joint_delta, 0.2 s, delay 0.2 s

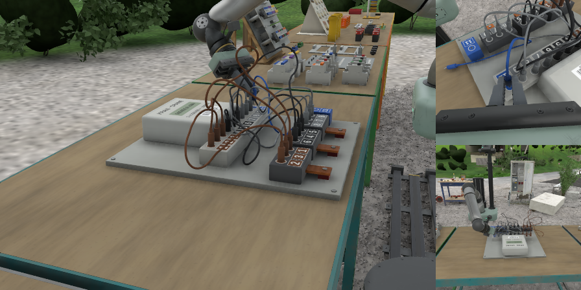R joints 0 61 21 68 15 91 -139, 530 211 888, -68 36 -64, 47 88 -1, 11. Torso joints 503. Base. Camera 195 1307 1170, 34 -87 -35, -93 -36 -1

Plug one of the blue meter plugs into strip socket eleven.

R503500503508500487490489 B500500500
